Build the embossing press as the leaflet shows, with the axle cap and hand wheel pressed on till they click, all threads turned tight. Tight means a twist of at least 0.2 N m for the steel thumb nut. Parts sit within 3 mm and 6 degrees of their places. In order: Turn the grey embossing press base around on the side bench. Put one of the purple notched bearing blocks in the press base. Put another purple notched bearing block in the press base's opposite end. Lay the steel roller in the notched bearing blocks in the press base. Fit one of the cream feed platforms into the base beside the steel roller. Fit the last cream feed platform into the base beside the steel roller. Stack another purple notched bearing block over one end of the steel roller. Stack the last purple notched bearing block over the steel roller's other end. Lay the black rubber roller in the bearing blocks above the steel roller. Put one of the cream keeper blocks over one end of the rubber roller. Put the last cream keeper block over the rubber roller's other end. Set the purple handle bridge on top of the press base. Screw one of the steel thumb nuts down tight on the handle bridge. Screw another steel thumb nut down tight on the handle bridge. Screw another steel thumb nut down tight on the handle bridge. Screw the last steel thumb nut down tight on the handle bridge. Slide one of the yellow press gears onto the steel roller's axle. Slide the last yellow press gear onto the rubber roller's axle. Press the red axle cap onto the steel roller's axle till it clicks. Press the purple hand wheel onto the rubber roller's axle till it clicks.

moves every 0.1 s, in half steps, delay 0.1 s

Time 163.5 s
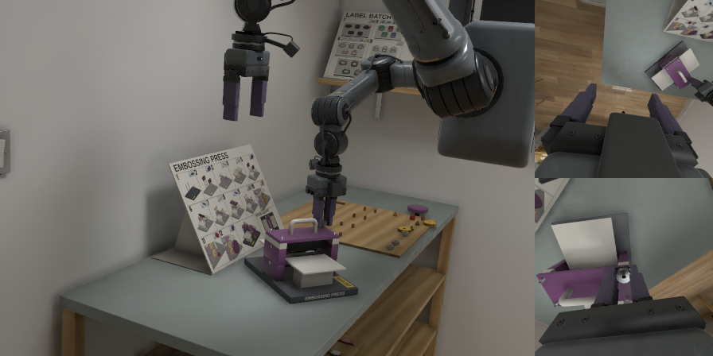C514 R542625636499600501591500541024e579527692 L488548558500600500548500588094e529463496

R500500500499612502500e500500500
R500500500499612502500
R500500500499612502500e500498500
R500500500499612502500e500496500
R500500500499612502500e502506501
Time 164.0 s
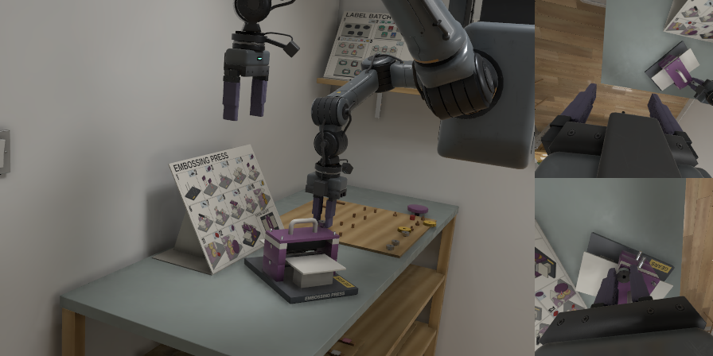C514 R543625636500600501580501439024e579527692 L488548558500600500548500588094e529463496

R501500498499612502500e500498500
R501500498499612502500e500500500
R501500498499604502510
R500500500500564500500
R500500500500522500500
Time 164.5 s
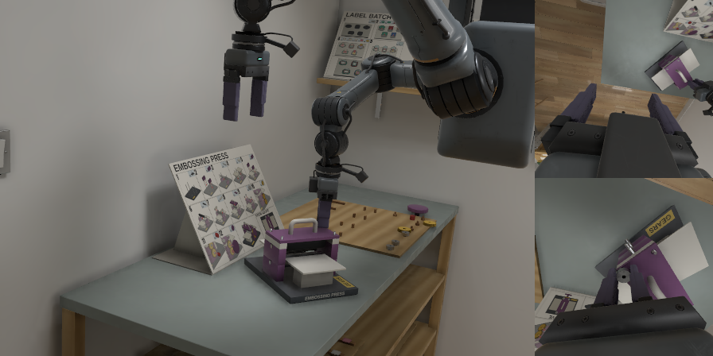C514 R543625636499600501488500401024e579528693 L488548558500600500548500588094e529463496

hold
R500500500500492500500
R500500500500452500500e496482498
R500500500500408500500
R500500500500388500500
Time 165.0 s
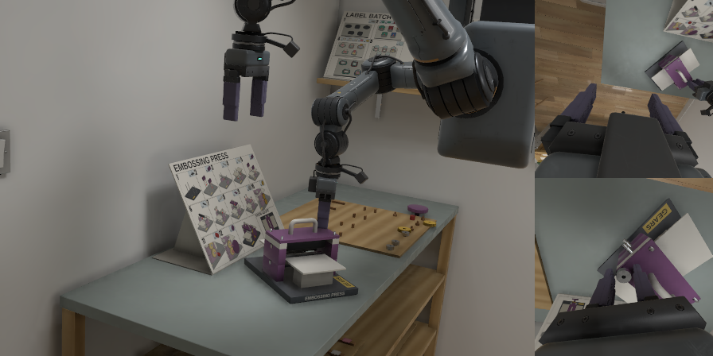C514 R543625636499600501485500401034e579527692 L488548558500600500548500588094e529463496

R500500500501384498500e491474491
R500500500501384498500
R500500500500384500500
R500500500500386500500e491468490
R499500502502386501500
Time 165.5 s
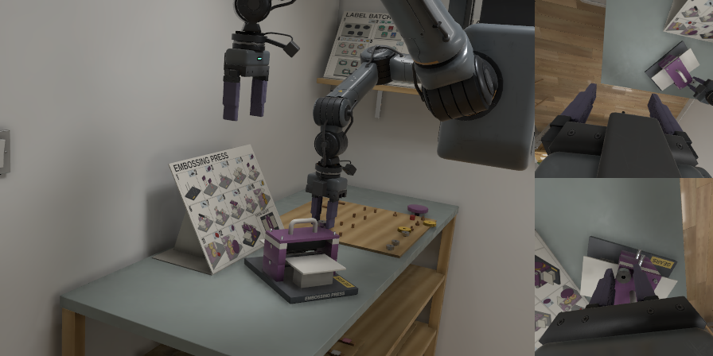C514 R543625636499600500585501448034e577521691 L488548558500600500548500588094e529464496

R497500501502386501500
R503500499501384498500e491472485
R501498498501384498500
R498498499500384500500
R500500500500386500500e491468481
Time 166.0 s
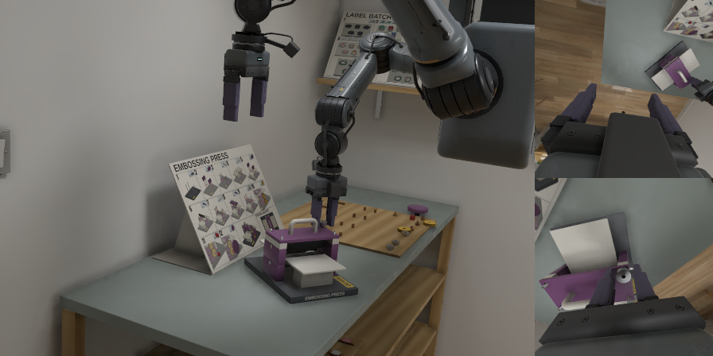C514 R543625636499600500590500543034e575512687 L488548558500600500548500588094e529463496

R501500503501386498500
R500500500501384498500
R500500500500386500500e497492492
R500500500500386500500e501502503
R500500500500384500500e500502500
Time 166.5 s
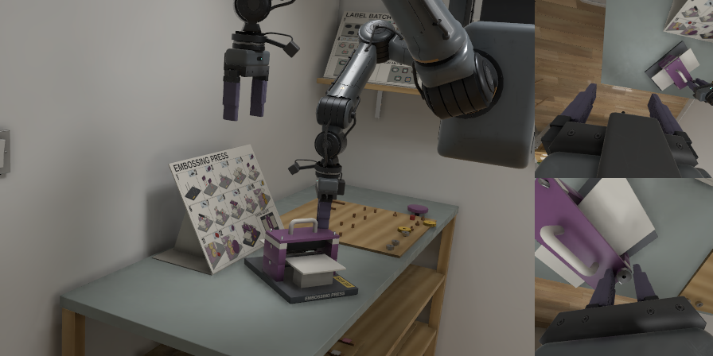C514 R542625636499600501492499600034e573506682 L488548558500600500548500588094e529463496

R500500500500384500500e502496501
R500500500500386500500e502496501
R500500500501386498500e502504505
R500500500501384498500
R500500500500384500500e500500500
